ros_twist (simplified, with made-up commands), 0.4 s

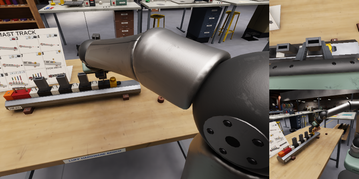R 537 199 1003, 70 2 -71, 3 -100 0, 35. Base. Head -10 41. Camera 16 136 1330, 74 -13 -66, -17 -99 0

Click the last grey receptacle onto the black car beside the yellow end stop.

twist: {linear: {x: 0.001, y: 0.001, z: -0.013}, angular: {x: 0.00, y: -0.01, z: -0.01}}
gripper: {position: 0.025}
cmd_vel: {linear: {x: 0.000, y: 0.000}, angular: {z: 0.000}}
head: {pan: 0.00, tilt: 0.00}
